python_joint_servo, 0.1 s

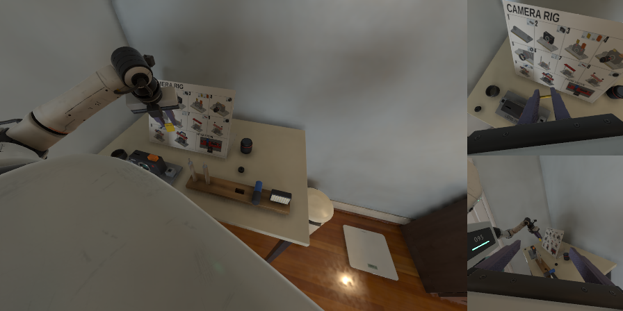R joints 32 40 1 101 -54 85 -28, 435 -163 1195, 2 100 -7, 94 -5 -34, 128. L joints -27 70 43 127 -125 102 67, 363 539 1011, 30 38 -87, 78 -63 0, 28. Torso joints 393. Base. Head 38 48. Camera 132 49 1360, 53 41 -74, 62 -79 0
right.servo_j([0.562, 0.702, 0.015, 1.761, -0.944, 1.486, -0.496])
right.gripper.move(0.128)
left.servo_j([-0.473, 1.226, 0.746, 2.213, -2.179, 1.780, 1.163])
left.gripper.move(0.028)
torso.move(0.393)
base.move(0.000, 0.000, 0.000)
head.move(0.665, 0.836)

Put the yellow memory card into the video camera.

right.servo_j([0.559, 0.704, 0.019, 1.764, -0.943, 1.485, -0.496])
left.servo_j([-0.472, 1.230, 0.744, 2.215, -2.179, 1.783, 1.167])
left.gripper.move(0.000)
base.move(-0.002, -0.001, 0.084)
